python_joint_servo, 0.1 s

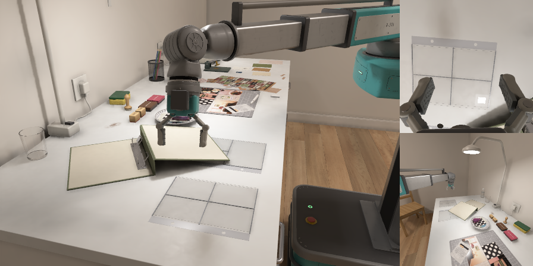R joints -50 154 184 18 -76 -49, 562 702 913, -7 38 -92, 99 13 -2, 70. Torso joints 593. Camera 381 1228 1200, 24 -87 -42, -96 -26 0
arm.servo_j([-0.873, 0.154, 0.184, 0.313, -1.323, -0.858])
arm.gripper.move(0.070)
torso.move(0.593)

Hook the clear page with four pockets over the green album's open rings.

arm.servo_j([-0.881, 0.155, 0.185, 0.325, -1.323, -0.867])
